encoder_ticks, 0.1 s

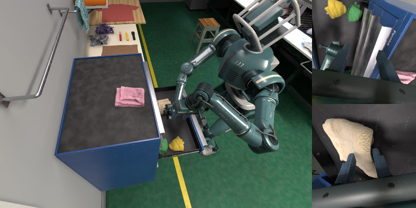R joints 64 -13 -115 45 64 -92 69, 454 -42 618, 8 -61 -79, 0 79 -61, 34. L joints 91 56 -66 98 91 -98 -49, 501 271 1017, 25 -15 -96, 97 0 25, 52. Torso joints 304. Base. Camera 712 651 1639, -15 -60 -79, -98 19 4
2771,1899,736,2558,2781,999,2836,34,3082,2686,1299,3168,3083,936,1494,52,304,0,0,2048

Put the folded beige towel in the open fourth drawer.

2789,1896,727,2573,2812,1019,2846,34,3084,2685,1299,3166,3084,934,1494,52,303,0,0,2048
